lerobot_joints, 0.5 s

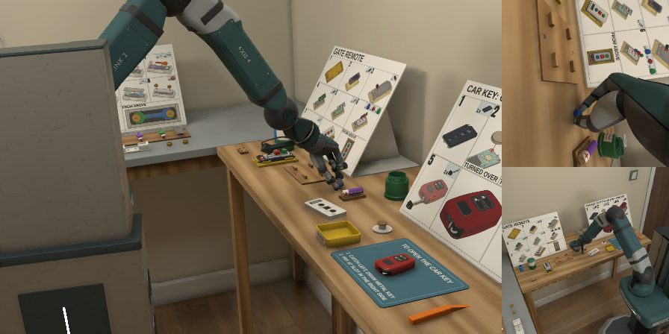R joints 71 37 109 -11 -35, 245 -572 15, -26 -32 -91, 72 -69 4, 3, tips 14 32 124, 16 57 126, 6 44 69. Torso joints 549. Base. Camera -1026 -207 514, 94 -12 -32, -15 -99 -7
{"j1.pos": 71.4, "j2.pos": 37.0, "j3.pos": 109.3, "j4.pos": -11.2, "j5.pos": -35.1, "grip.pos": 3, "thumb_x.pos": 14.4, "thumb_y.pos": 32.3, "thumb_z.pos": 124.4, "index_x.pos": 16.2, "index_y.pos": 56.9, "index_z.pos": 125.7, "middle_x.pos": 6.4, "middle_y.pos": 44.0, "middle_z.pos": 69.2, "t1.pos": 549.3, "forward.pos": 0.0, "left.pos": 0.0, "turn_left.pos": 0.0}

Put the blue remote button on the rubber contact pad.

{"j1.pos": 70.4, "j2.pos": 31.6, "j3.pos": 109.3, "j4.pos": -6.0, "j5.pos": -35.1, "grip.pos": 0, "thumb_x.pos": 15.5, "thumb_y.pos": 38.1, "thumb_z.pos": 122.9, "index_x.pos": 17.0, "index_y.pos": 51.7, "index_z.pos": 123.6, "middle_x.pos": 6.4, "middle_y.pos": 43.9, "middle_z.pos": 68.8, "t1.pos": 549.3, "forward.pos": -0.1, "left.pos": 0.0, "turn_left.pos": 0.0}
